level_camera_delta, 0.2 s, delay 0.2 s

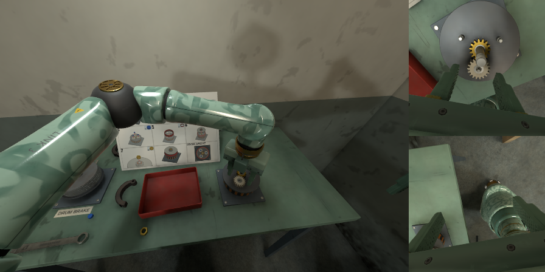R 389 249 79, 1 100 -1, 22 -1 -98, 110. L 114 380 254, 0 100 0, 83 0 -55, 56. Base. Camera 483, 0 64 77, 100 0 0

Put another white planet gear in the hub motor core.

R500500500 L424467493499496500500 B500500500
